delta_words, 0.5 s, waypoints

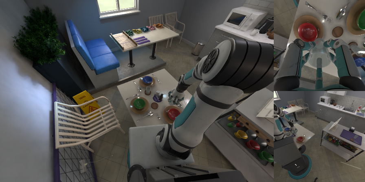R 321 692 405, 1 100 0, -6 0 100, 49, tips 0 -32 147, 31 -10 147, 19 27 147, -19 26 147, -30 -10 146. Base. Head -5 54. Camera 947, 0 81 59, 100 0 0

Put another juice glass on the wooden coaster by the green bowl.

R left 116 down 129 away 67 cw 1 close 15t500511496i485505494m492486494r509485493l513504494 B500500500
